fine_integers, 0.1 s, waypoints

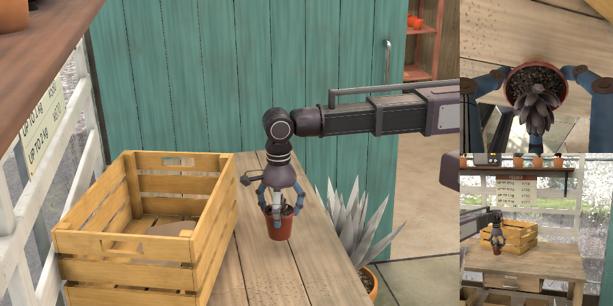R 344 576 112, 0 0 -100, 72 -69 0, 71, tips 0 -44 146, 39 21 147, -37 20 147. Camera -646 1299 844, 78 -46 -41, -53 -84 -6
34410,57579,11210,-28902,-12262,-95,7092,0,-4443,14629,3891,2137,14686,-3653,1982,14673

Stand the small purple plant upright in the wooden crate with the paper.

34404,57610,15011,-28901,-12263,-93,5621,0,-4071,14573,3083,1826,14582,-2845,1731,14558
